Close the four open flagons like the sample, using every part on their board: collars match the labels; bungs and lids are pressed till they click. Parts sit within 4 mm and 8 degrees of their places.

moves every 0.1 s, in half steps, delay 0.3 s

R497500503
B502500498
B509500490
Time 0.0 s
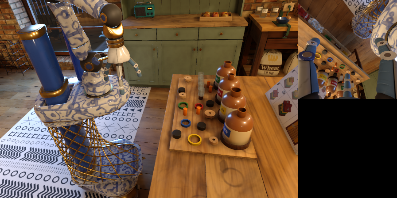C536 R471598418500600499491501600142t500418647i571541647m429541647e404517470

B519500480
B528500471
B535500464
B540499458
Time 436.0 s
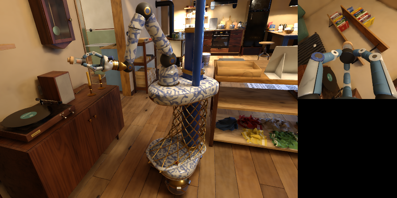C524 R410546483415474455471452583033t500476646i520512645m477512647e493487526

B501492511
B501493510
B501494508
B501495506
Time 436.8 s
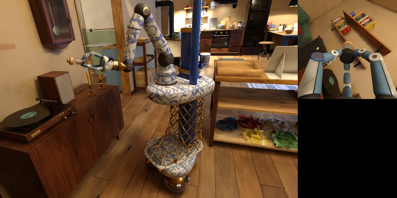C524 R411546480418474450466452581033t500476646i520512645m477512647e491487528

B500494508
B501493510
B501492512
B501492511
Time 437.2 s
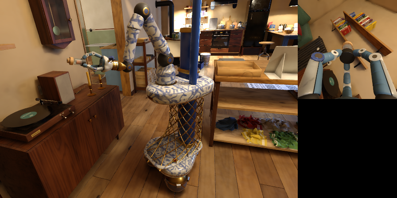C524 R411546480418474449465452580033t500476646i520512645m477512647e491487529

B501493509
hold
B499498502
B497498502
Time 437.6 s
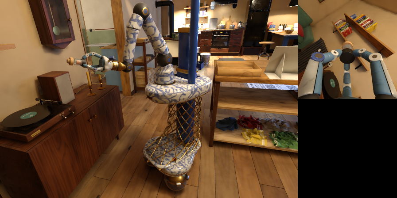C524 R411546478420474446462452579033t500476646i520512645m477512647e490487530

B494495504
B490493505
Rt499516493i482488490m521490490 B486491507
B483488509
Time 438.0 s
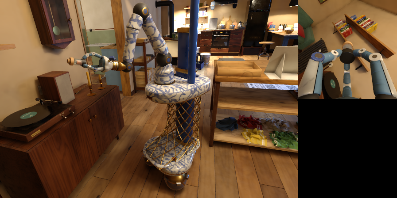C524 R412546478420474446462452579033t500476646i520512645m477512647e490487531

B480485511
B476483512
B473481514
B470479515
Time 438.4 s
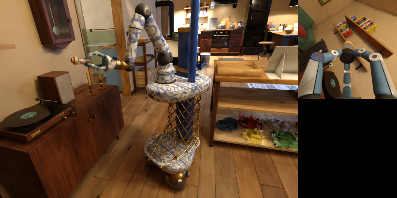C524 R417546483422474444460452578033t500476646i520512645m477512647e494487538

B467477517
B465475518
B462473520
B460471521
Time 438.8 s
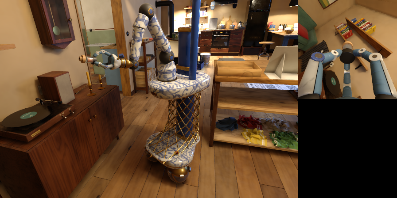C524 R425546491424474441457452576033t500476646i520512645m477512647e500487550

B458470522
B456469523
B454468524
B453466525
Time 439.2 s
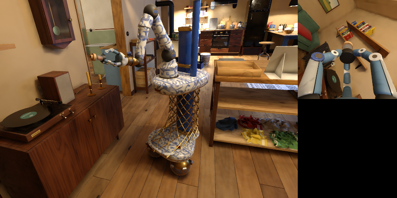C524 R436546504428474436452452574033t500476646i520512645m477512647e507487568

B452465525
B451464525
B451464526
B450464526
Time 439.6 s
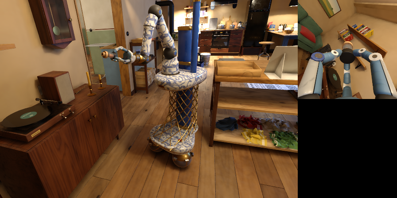C524 R448546519432474431447452570033t500476646i520512645m477512647e515487589

B450464526
B450464526
B450464526
B451465526
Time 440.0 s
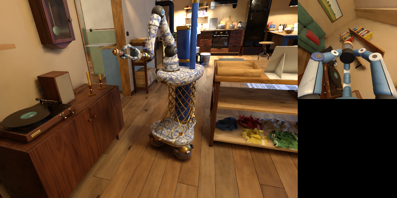C524 R459546537438474426442452566033t500476646i520512645m477512647e521487612

B452465526
B453466525
B454467524
B456468523
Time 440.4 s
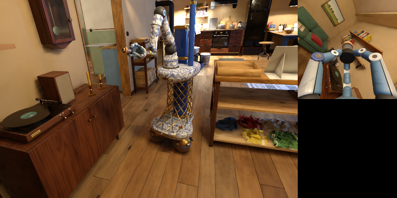C524 R471546558444474421436452560033t500476646i520512645m477512647e525487635

B458469522
B460471521
B462473520
B464475519
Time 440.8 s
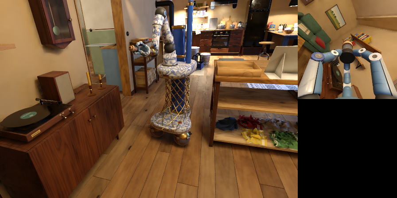C524 R478546574449474418433452557033t500476646i520512645m477512647e528487656

B467477517
B470479515
B473481514
B476483513
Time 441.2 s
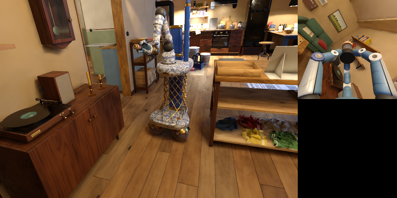C524 R483546589454474415430452553033t500476646i520512645m477512647e529487673

B479485511
B482487509
B486490507
B489493506
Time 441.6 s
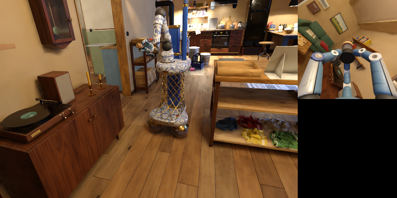C524 R487546600458474413428452550033t500476646i520512645m477512647e529487684

B493495504
B496497502
hold
hold
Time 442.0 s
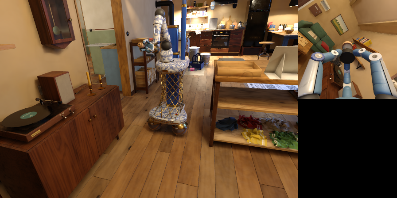C524 R489546605460474412427452548033t500476646i520512645m477512647e529487690

hold
hold
hold
B497500500
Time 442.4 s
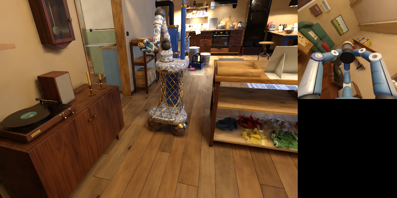C524 R488546606460474412427452548033t500476646i520512645m477512647e528487690

B493500500
B488499501
B483499501
B478499501
B474499501
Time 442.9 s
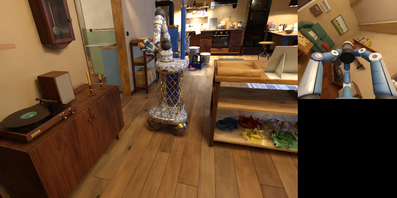C524 R490546608460474412427452548033t500476646i520512645m477512647e530487693

B469499502
B465499502
B461498502
B457498502
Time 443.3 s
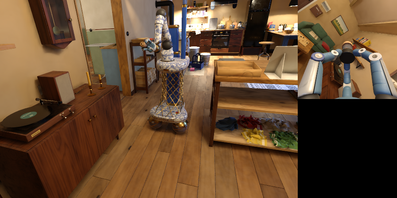C524 R493546616460474412426452548033t500476646i520512645m477512647e534487703

B453498503
B449498503
B445497503
B442497503
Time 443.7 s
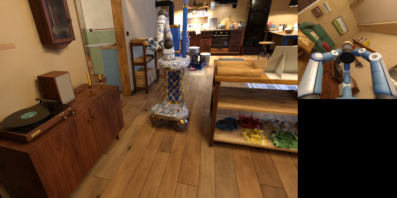C524 R500546632460474412426452547033t500476646i520512645m477512647e541487719

B439497503
Rt499516493i481489490m520489490 B436498503
B433497504
B431497504
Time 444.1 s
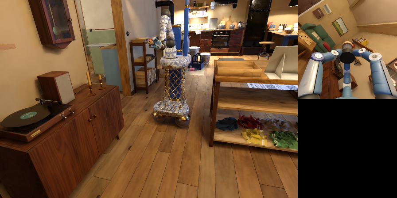C524 R510546653461474412426452547033t500476646i520512645m477512647e550487742

B429497504
B427497504
B426497504
B425497504
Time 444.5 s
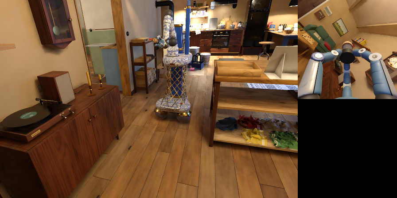C524 R522546679462474411425452546033t500476646i520513645m477512647e561487769

B423496504
B422496504
B422497504
B423497504
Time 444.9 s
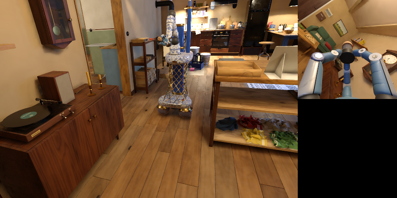C524 R534546708463474411425452545033t500476646i520513645m477512647e572487798

B423496504
B423496504
B423497504
B425497505
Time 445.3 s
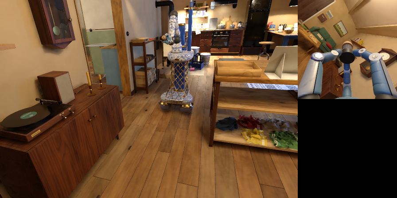C524 R547546739464474410424452544033t500476646i520513645m477512647e583487829

B427496504
B429496504
B430497504
B432498504
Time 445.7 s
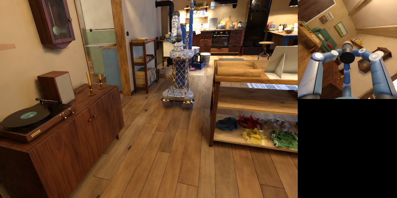C524 R559546768466474410424452543033t500476646i520513645m477512647e594487859

B435497503
B437497503
B441497503
B444498503
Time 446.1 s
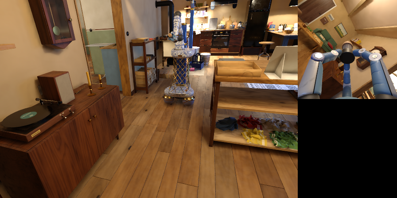C524 R570546799467474409423452542033t500476646i520513645m477512647e603487886

B447498503
B450498503
B455498503
Rt499516493i482488491m521490490 B459498502
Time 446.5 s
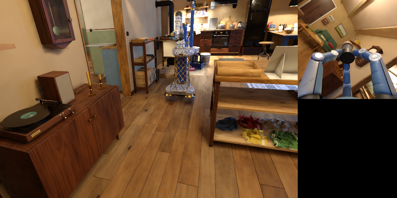C524 R577546819467474409423452541033t500476646i520513645m477512647e611487909

B463498502
B467499502
B471499501
B476499501
